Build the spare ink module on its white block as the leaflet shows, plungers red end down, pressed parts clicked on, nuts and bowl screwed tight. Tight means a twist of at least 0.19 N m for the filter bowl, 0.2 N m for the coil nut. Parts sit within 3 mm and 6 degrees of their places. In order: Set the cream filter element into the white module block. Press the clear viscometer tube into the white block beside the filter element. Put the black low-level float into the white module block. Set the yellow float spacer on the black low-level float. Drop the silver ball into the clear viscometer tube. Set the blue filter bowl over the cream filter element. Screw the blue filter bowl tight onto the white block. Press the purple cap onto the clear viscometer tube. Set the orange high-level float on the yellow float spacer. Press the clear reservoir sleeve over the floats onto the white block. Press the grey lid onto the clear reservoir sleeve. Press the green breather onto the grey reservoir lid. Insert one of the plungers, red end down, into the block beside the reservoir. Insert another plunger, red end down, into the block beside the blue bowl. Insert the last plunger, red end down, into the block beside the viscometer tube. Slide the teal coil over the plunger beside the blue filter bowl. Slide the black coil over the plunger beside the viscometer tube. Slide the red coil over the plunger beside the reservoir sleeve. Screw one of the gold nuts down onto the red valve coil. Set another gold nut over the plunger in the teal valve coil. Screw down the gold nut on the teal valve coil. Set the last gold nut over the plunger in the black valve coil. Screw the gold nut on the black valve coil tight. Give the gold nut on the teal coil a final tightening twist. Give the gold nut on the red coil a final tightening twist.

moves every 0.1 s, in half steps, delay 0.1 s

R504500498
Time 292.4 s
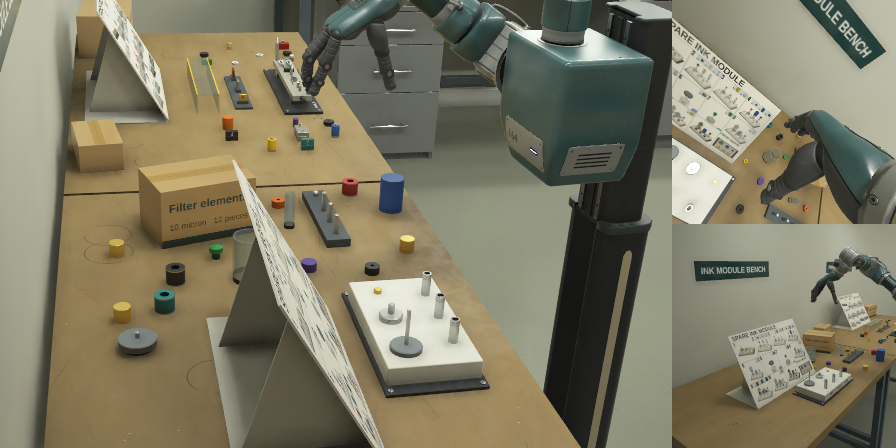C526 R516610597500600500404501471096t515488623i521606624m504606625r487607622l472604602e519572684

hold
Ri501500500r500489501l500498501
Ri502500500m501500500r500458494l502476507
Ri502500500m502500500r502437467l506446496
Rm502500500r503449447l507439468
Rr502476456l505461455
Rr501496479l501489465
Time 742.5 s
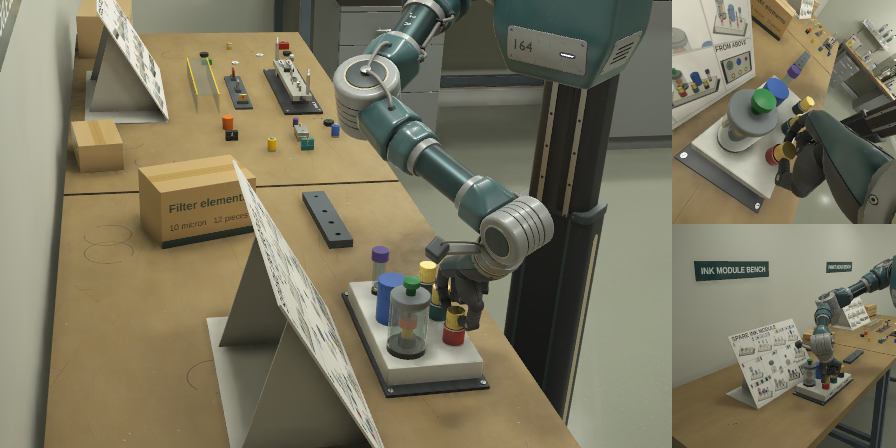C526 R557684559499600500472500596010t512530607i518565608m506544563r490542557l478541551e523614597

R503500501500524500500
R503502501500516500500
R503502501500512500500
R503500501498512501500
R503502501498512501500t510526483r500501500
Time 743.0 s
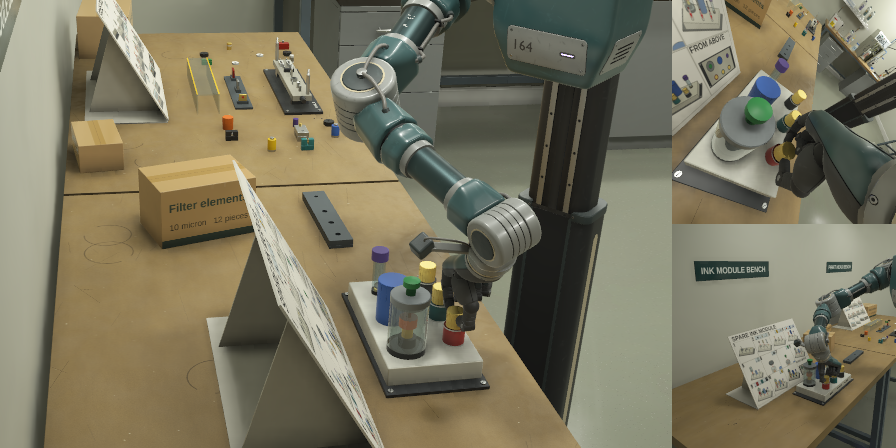C526 R557684559499600500486500599010t512530607i518565608m506545562r490542556l478541551e522615598

R503502501499512498500
R503502501499512498500
R503502501500512500500
R503500501500512500500e497496499
R503500501500500500500e502500499
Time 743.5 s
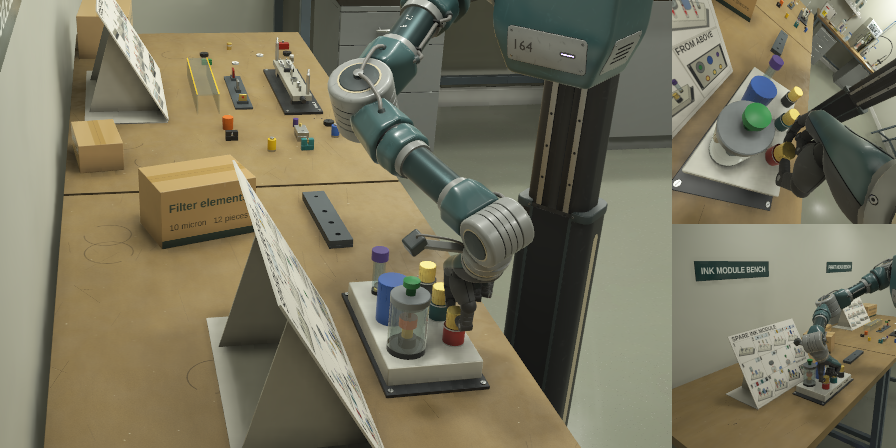C526 R557684559500600500494500600010t512530607i518565608m506545562r490543556l478541551e522615599

Rt511527483i505474483
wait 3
Rt511527484i505475484
Rt506514494i502487494
Rt500499500i500499500
Ri500501500
Rt499498500i499502500
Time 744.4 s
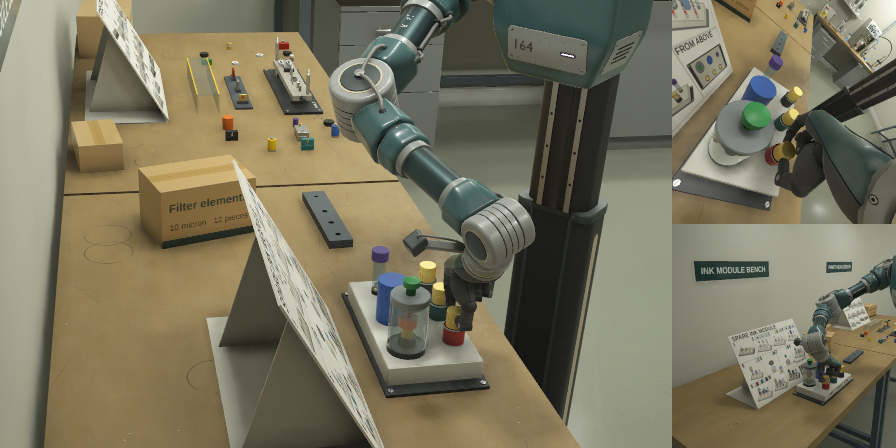C526 R557684559499600500493500600011t513529607i519565608m506545562r490543556l478541551e522615599

Rt500498500i500503500
Rt500496500i500504500
Ri500503500
Rt501498500m500499503r500499502l500499501
Rt503500500i499500500m500498507r500497504l500499503
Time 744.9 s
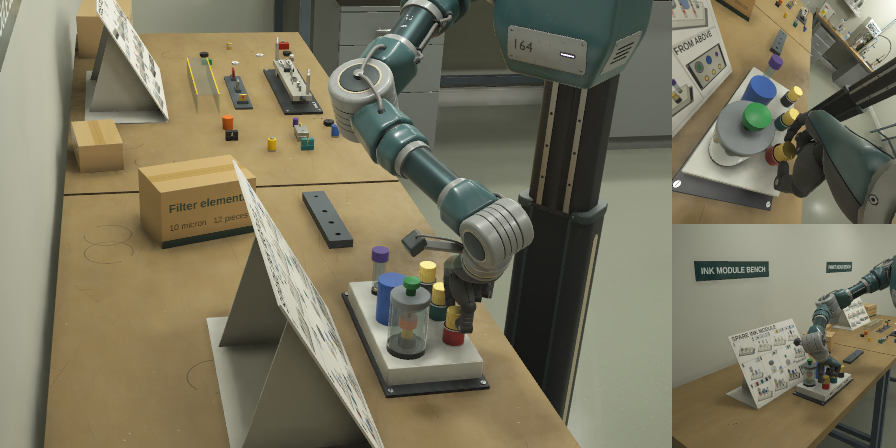C526 R557684559500600500494500600018t512525607i518570608m506545562r490543556l478541551e522615599

Rm500499508r500498507l501498506
Rt503500499i499499499m500499507
R503500501m500500505r500500504l500500503
Rl500500502
R504498503t501500500r500500502l500500502e498492496
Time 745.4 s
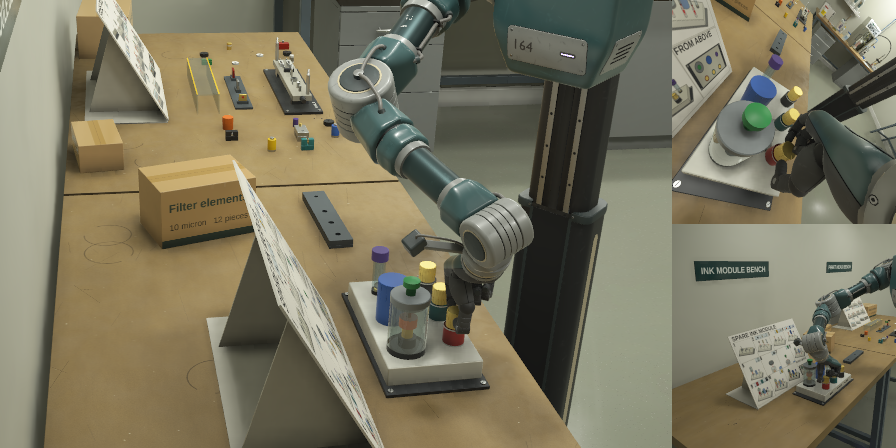C526 R557684559500600500494500600016t516525606i517569607m506543573r490541564l478539557e522615599

R503488501m500500501r500500502e494478492
R501474502l500500502e489466488
R501452502e483450484
R503432501e477432483
R503410501e476412481
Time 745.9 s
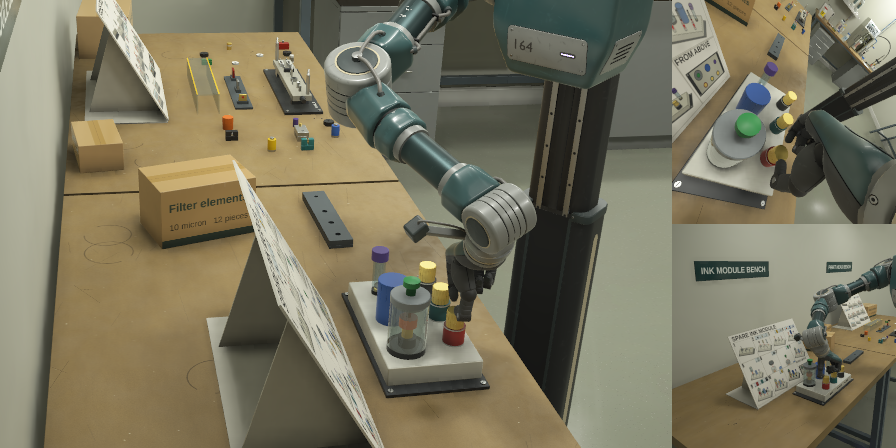C526 R557676559499600500494500600016t517525606i517569607m506543574r490541566l478539560e518605596

R503396501e478404484
R503390501e484400486
R503388501e488396490
R505388502e493400495
R508388502
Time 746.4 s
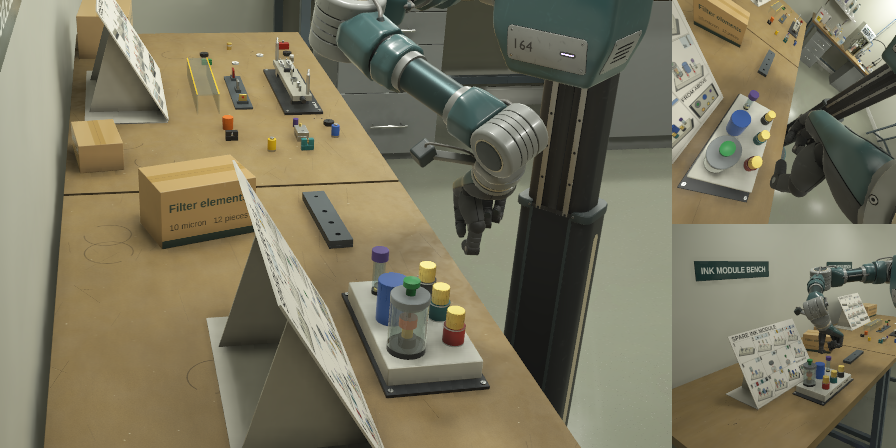C526 R557651559499600500494500600016t517525606i517569607m506543574r490541566l478539560e514584593

R522420507e507440496
R539468509
R545528508e519532485
R540576506e517594489
R525598505e514616497
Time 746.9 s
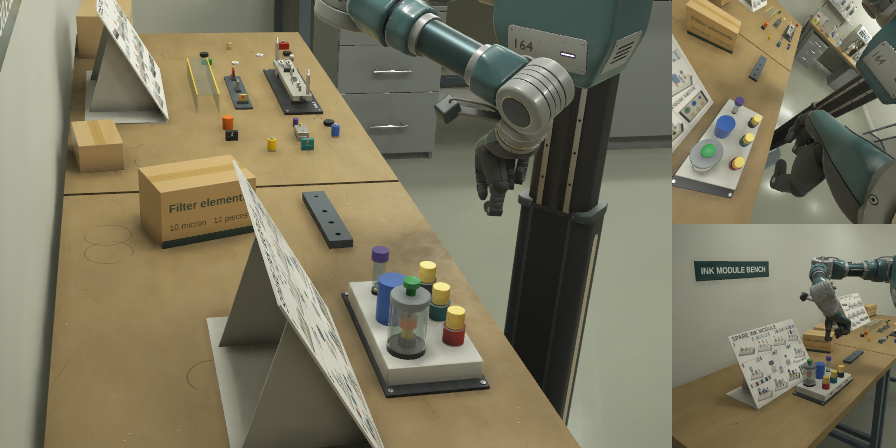C526 R564642560499600500494500600016t517525606i517569607m506543574r490541566l478539560e516573592

R514594506e514604504
R507572505e510568506
R504550503e509544504
R503528501e506528503
hold
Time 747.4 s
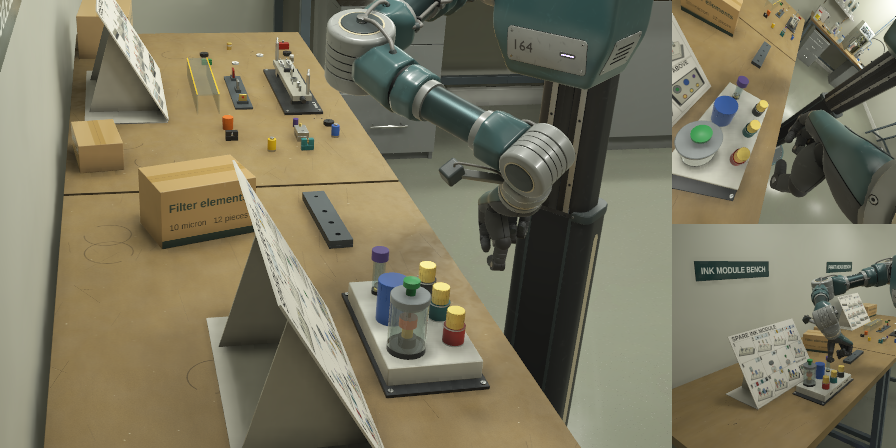C526 R567661561499600500494500600016t517525606i517569607m506543574r490541566l478539560e519595592

R503502501
hold
hold
hold
hold
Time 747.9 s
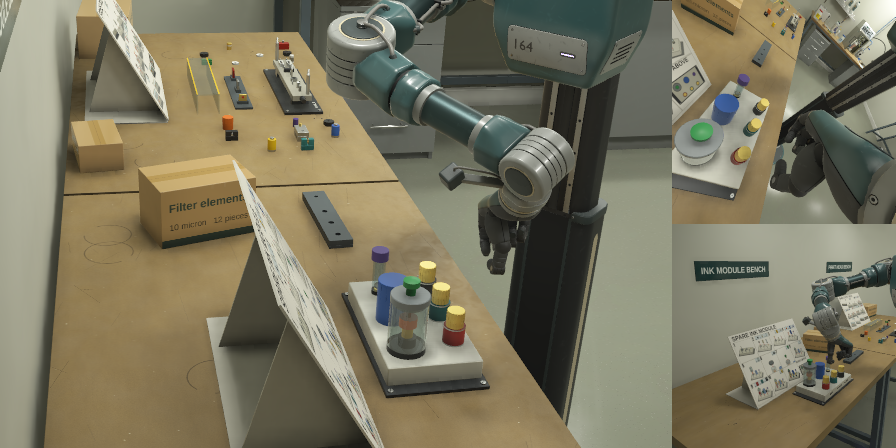C526 R567662561500600500494500600016t517525606i517569607m506543574r490541566l478539560e519597593

hold
hold
hold
hold
hold
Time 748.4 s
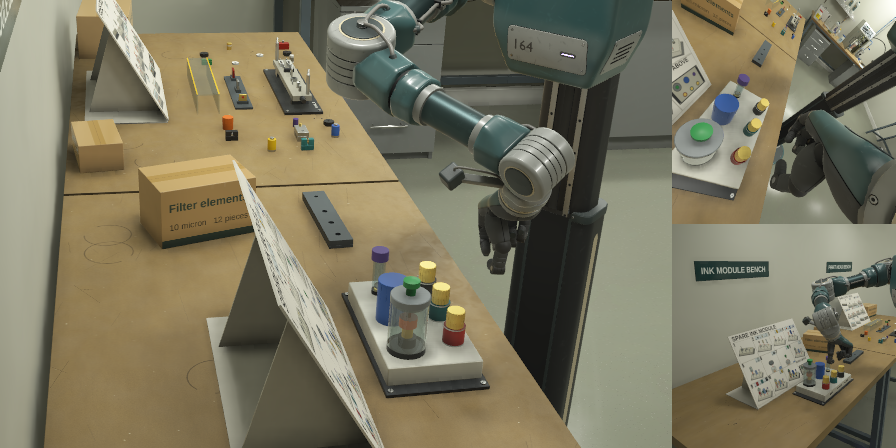C526 R567662561500600500494500600016t517525606i517569607m506543574r490541566l478539560e519597593

done
